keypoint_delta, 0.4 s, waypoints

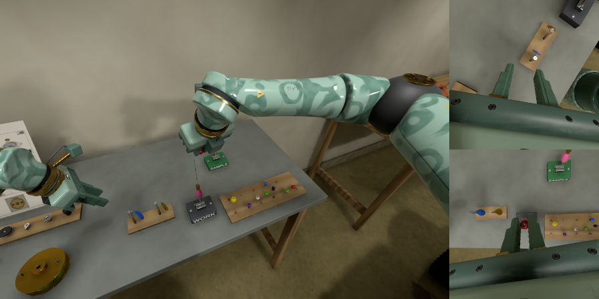R -63 338 385, -27 88 39, 83 1 56, 14. L -344 457 321, 33 89 31, 69 0 -73, 35. Base. Camera 1463, 0 66 75, 100 0 0

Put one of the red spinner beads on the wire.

R482503493505500502497500497 L500500500 B500500500
